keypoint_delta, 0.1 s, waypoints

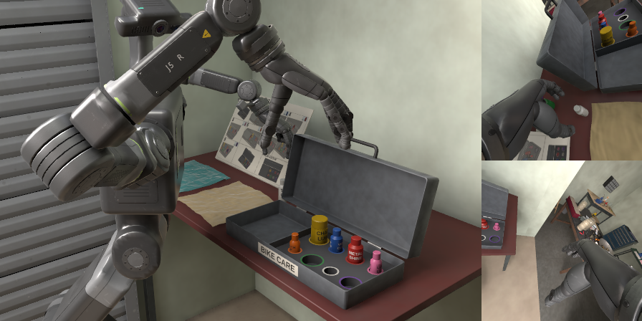R 91 248 776, 0 100 0, 100 0 2, 96, tips 15 -12 123, 21 106 124, 4 106 125, -13 107 122, -28 104 102. L 107 566 1631, -1 100 -1, -90 0 44, 67, tips 15 -6 125, 24 -88 126, 6 -88 126, -10 -40 66, -21 -39 59. Base. Camera 736, -1 34 94, 100 2 0

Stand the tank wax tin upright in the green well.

R500500499498499502498500502 L542504530505501500498500505t500500500i500500500m500500500r500499500l500500500 B500500500
